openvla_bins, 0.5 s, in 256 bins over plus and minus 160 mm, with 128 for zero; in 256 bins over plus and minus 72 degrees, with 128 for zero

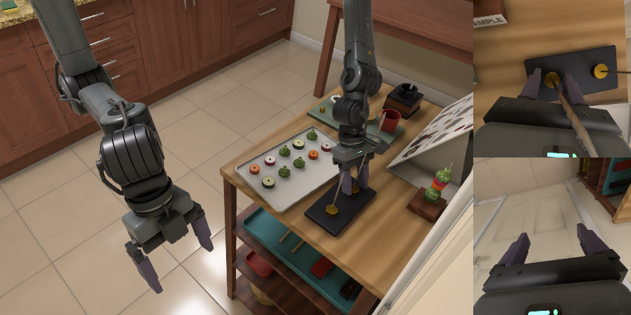R -91 170 576, 23 84 49, 72 -49 49, 94. L 317 77 947, 17 91 37, -91 30 -30, 43. Base. Camera 760, 0 -71 -71

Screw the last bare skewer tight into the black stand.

128 128 128 128 128 128 255 128 128 128 128 67 66 118 128 128 128
